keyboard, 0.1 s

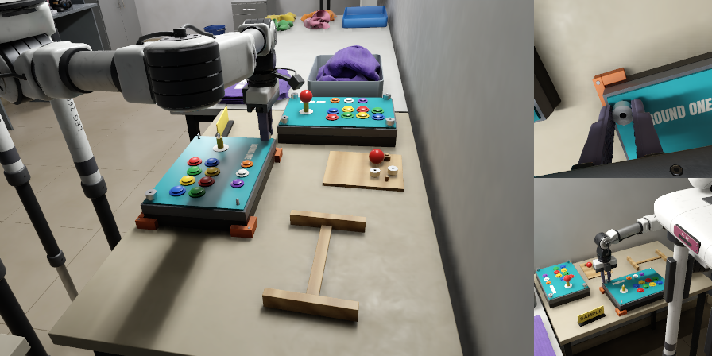R -29 406 863, 0 100 -1, -27 -1 -96, 19. Base. Camera 480, -4 52 85, 100 7 0

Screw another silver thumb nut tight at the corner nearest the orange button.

> e11 x19
